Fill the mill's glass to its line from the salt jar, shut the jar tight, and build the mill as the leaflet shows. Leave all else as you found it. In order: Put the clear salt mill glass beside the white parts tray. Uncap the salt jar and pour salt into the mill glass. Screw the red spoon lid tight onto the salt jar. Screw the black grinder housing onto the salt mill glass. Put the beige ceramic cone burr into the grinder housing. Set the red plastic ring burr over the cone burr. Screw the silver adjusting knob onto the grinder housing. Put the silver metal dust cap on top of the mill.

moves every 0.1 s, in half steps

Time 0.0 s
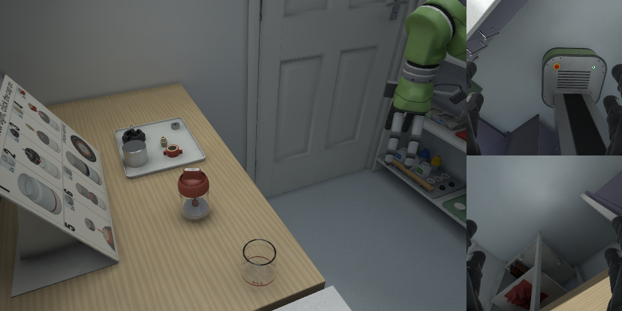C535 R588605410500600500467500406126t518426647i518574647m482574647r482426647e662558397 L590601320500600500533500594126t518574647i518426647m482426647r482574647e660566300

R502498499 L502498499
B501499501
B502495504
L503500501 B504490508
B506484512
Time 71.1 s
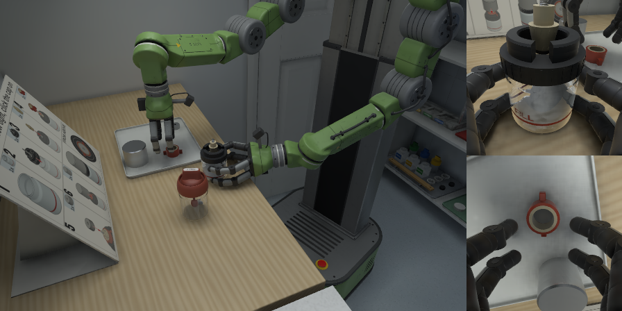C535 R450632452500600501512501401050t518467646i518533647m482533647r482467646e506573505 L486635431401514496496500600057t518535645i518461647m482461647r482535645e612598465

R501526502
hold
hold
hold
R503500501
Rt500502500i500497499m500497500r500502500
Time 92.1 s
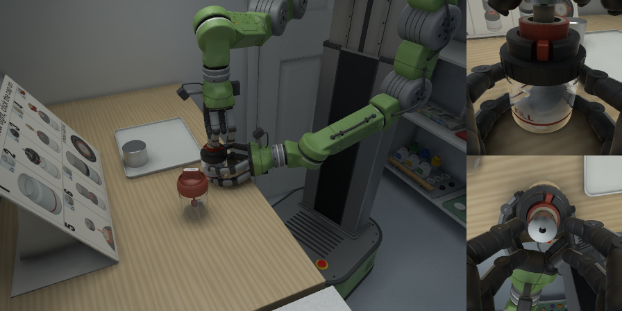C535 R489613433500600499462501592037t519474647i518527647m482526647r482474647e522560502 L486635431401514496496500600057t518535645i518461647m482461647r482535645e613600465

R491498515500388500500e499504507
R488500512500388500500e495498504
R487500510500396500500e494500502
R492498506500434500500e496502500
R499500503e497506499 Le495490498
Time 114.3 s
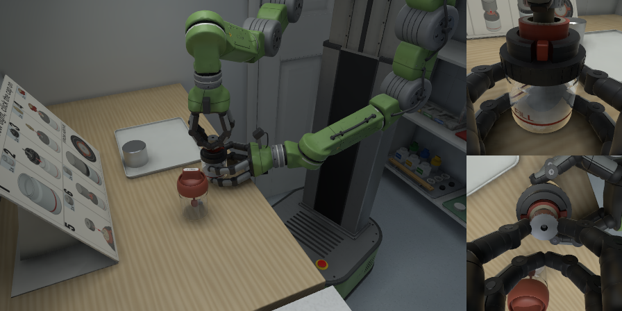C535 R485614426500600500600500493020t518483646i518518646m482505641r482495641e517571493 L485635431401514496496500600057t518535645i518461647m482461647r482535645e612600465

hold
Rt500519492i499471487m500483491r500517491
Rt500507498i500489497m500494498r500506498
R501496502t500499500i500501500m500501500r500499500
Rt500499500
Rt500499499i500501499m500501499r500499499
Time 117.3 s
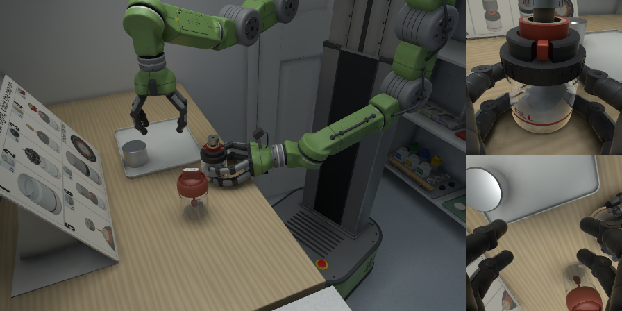C535 R451609438501600501600499509070t518457647i518543647m482543646r482458646e502563493 L485635431401514496496500600057t518535645i518461647m482461647r482535645e613600465

R398540536499484503500
R406542535499488503500
R424532530499492503500
R446520521499494503500
R473510509
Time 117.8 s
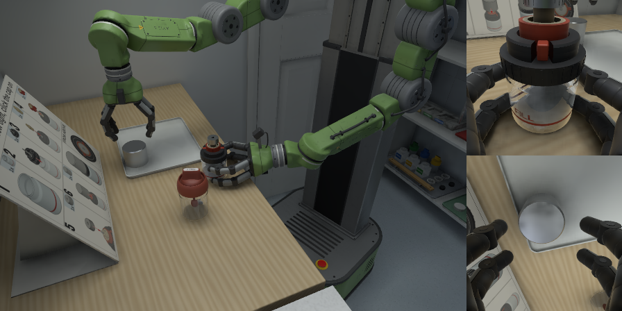C535 R430617445501600501598499518070t518457647i518543647m482543646r482458646e490562494 L485635431401514496496500600057t518535645i518461647m482461647r482535645e613600465

R494504502
hold
R503498501
R501502502
R501520502
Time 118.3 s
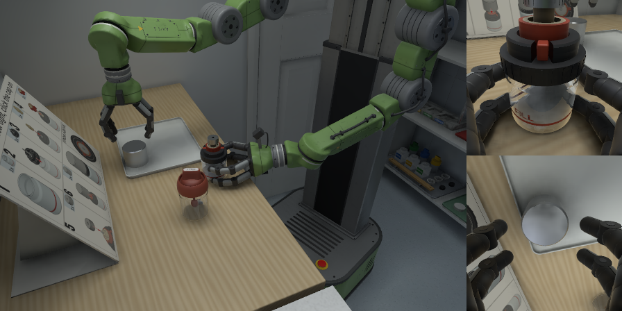C535 R430618445500600501598500518070t518457647i518543647m482543646r482458646e489562494 L485635431401514496496500600057t518535645i518461647m482461647r482535645e613600465

R503538503498500501500
R503548503
R502550504
R501538502
R503524501
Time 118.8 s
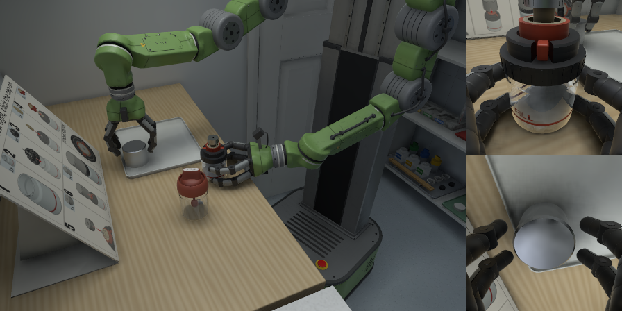C535 R430630445500600500598500518070t518457647i518543647m482543646r482458646e490566494 L485635431401514496496500600057t518535645i518461647m482461647r482535645e613600465

R503512501
R503504501
hold
hold
Rt501503500i500497500m500497500r500503500
Rt501509500i500492500m500491500r500509500
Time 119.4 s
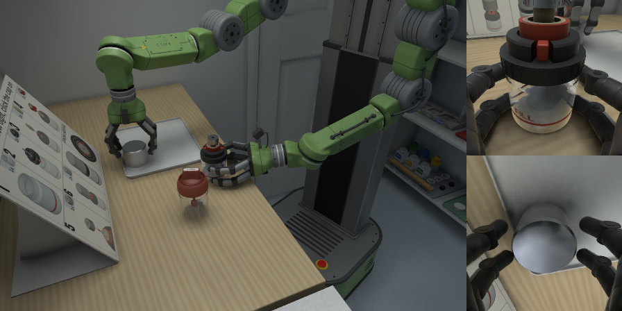C535 R430631445500600500598500518067t518458647i518541647m482542646r482459646e490567495 L485635431401514496496500600057t518535645i518461647m482461647r482535645e613600465

R501500502t500512500i500488500m500488500r500512500
Rt500512500i500488500m500488500r500512500
Rt500503500i500496500m500496500r500504500
Rt500511497i500483496m500482496r500518496
Rt500523492i500467488m500466488r500534488
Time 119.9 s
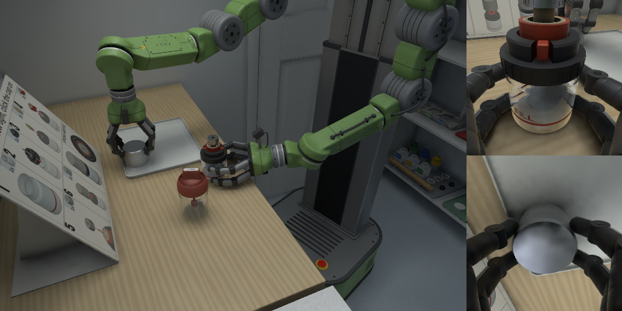C535 R430631445500600500598500518047t519469646i518532646m482533646r482468647e490567495 L485635431401514496496500600057t518535645i518461647m482461647r482535645e613600465

Rt500530488i500457481m500456481r500544481
Ri500459482r500543481
Rt499527490
hold
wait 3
R502494499
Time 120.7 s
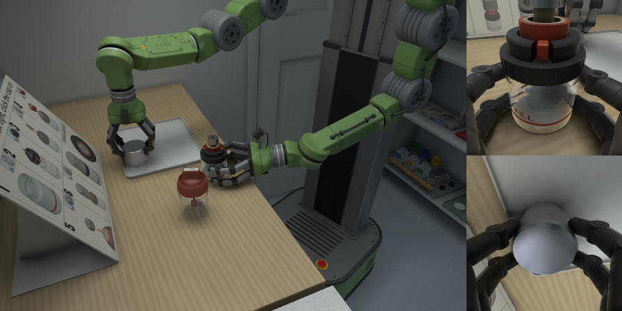C535 R430631445500600500598500518044t519471645i518531646m482532646r482469646e490567495 L485635431401514496496500600057t518535645i518461647m482461647r482535645e613600465

R504472500
R512446497
R539432484
R569430469502498499500
R588438452502494499500
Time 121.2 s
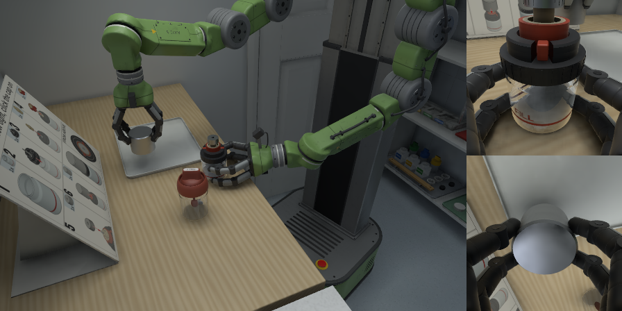C535 R440616440499600500598501519044t519471645i518531646m482532646r482469646e495566494 L485635431401514496496500600057t518535645i518461647m482461647r482535645e613600465

R594450439502494499500e540480472
R592458431502494499500
R592460431501494497500
R600458445
R606458468499496498500
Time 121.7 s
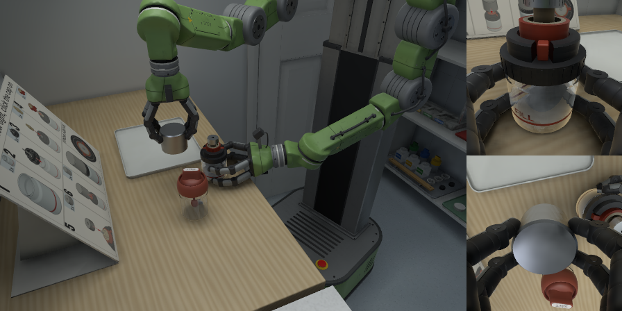C535 R465605424499600500597501524044t519471645i518531646m482532646r482469646e505561487 L485635431401514496496500600057t518535645i518461647m482461647r482535645e612599465

R608462498500494500500
R603468517e554492529 Le497502499
R582484520501498497500e542488528 Le497504499
R555498512
R526504506
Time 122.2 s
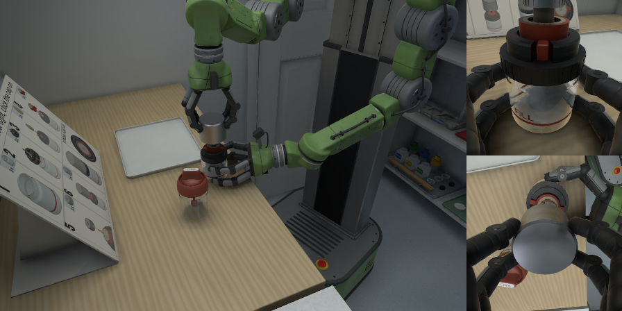C535 R486600426499600500596501526044t519471645i518531646m482532646r482469646e518561493 L486635431401514496496500600057t518535645i518461647m482461647r482535645e612599465

hold
hold
R501498502
R500498504
R496504517497498499500
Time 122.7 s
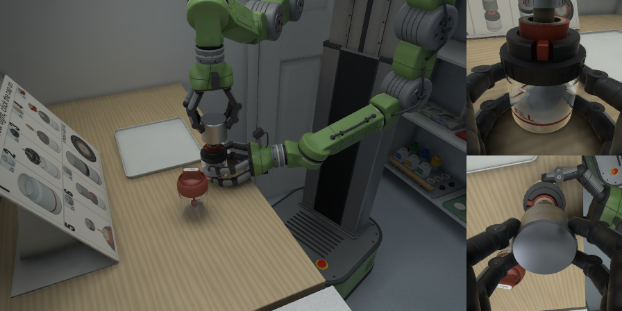C535 R486601427500600500596500527044t519471645i518531646m482532646r482469646e518561493 L486635431401514496496500600057t518535645i518461647m482461647r482535645e613599465

R493514529
R496530526497500499500
R497544514
R500542504i501460483m501458482r501542481
R501532502i501460483m501458482r501542481
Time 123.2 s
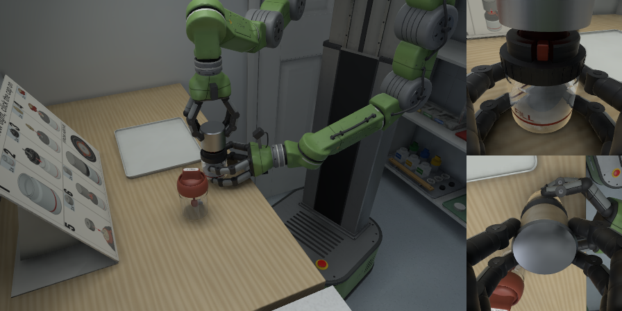C535 R485609431501600498596500527044t519471645i518531646m482532646r482469646e519567498 L486635431401514496496500600057t518535645i518461647m482461647r482535645e613599465

R502524499i501460483m501458482r501542481
R503522501i501460483m501457481r501542481
R501516502i501460483m501457481r501542481
R501516502i501460483m501457481r501542481
R501514502i501460483m501458481r501542481
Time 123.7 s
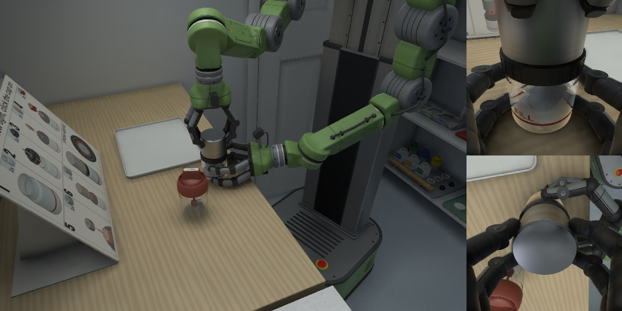C535 R485614431500600498596500527044t519471645i518531646m482532646r482469646e519570498 L486635431401514496496500600057t518535645i518461647m482461647r482535645e613599465

R501516502i501460483m501457481r501542481
R501516502500500500500i502460483m501458482r501542481
Ri502460483m502458482r502542481
R501508502i502460483m502458482r502542481
R501502502i502460483m502458482r502542481
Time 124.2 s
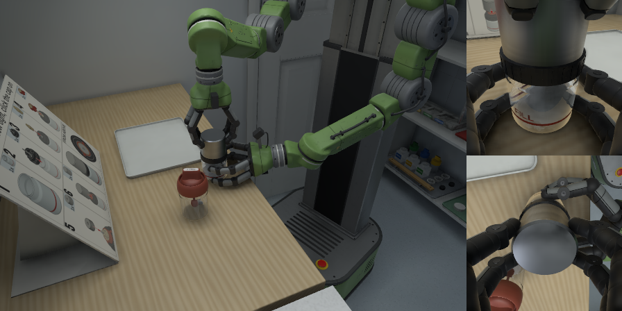C535 R485614431500600498596500527044t519471645i518531646m482532646r482469646e519570498 L486635431401514496496500600057t518535645i518461647m482461647r482535645e612599465

R501496502i502460483m502458482r502542481
R501490502i502460483m502458482r502542481
R501490502i502460483m502458482r502542481
Ri502460483m502458482r502542481
Ri502460483m502458482r502542481
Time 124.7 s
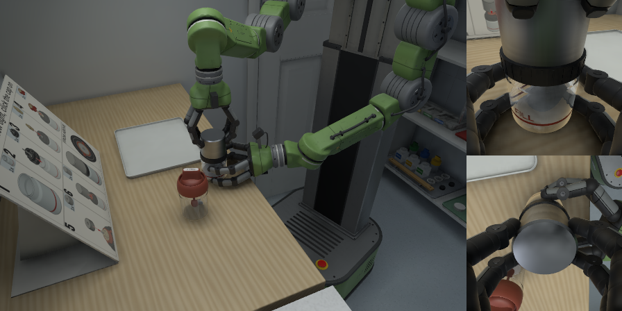C535 R485614431500600498596500527044t519471645i518531646m482532646r482469646e519570499 L485635431401514496496500600057t518535645i518461647m482461647r482535645e613599465

Ri502460483m502458482r502542481
Ri502460483m502458482r502542481
Ri502460483m502458482r502542481
Rt499520494i502469489m502467488r502533488 Lt500469490i500547482r500457484
R501496502t500507499i501489498m501488498r501512498 Lt500480496i500534491m500535491r500469493
R501498502t500499500i500501500m500501500r500499500 Lt500503502i500506500m500507500r500497502
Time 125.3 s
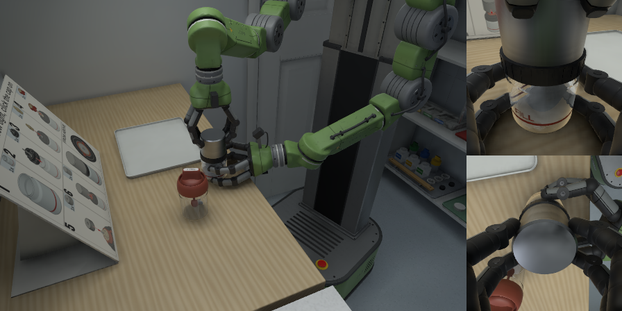C535 R485614431500600498596500527045t519470646i518531646m482532646r482468646e519570499 L485635431401514496496500600057t518535645i518461647m482461647r482536646e613599465

R501500502t500499500i500501500m500501500 L503500503t500519501i500485500m500485500r500518501
Rt500499500i500501500m500501500r500499500 L503500503t500521500i500481499m500481499r500521500
Rt500499500i500501500m500501500r500499500 Lt500518499i500480498m500480499r500520499
Rt500495500i500505500m500505500r500495500 Lt500506499i500491499m500492499r500508499
Rt499487500i500512500m500512500r500488500 Li500499500m500499500
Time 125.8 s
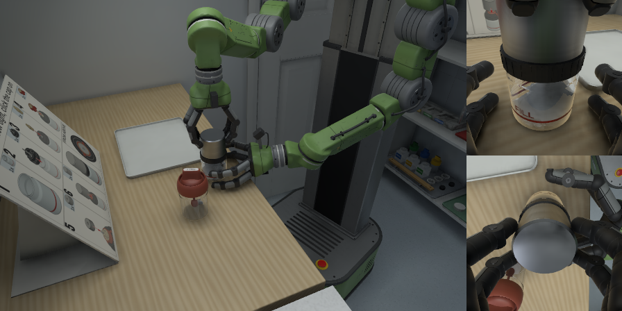C535 R485614431500600498596500527053t520466646i518535646m482536646r482465646e519570498 L486635431401514496496500600099t518557646i518442646m482442646r482557647e613599465

R503494501t499482500i500517500m500515500r500484500 L504496500t500499500r500499500
R503472503t499487500i500512500m500511500r500489500 L518494501
R502446504t500494500m500505500 L534490503
R501424502 L547488504
R503416501e496434491 L552486504e521498515
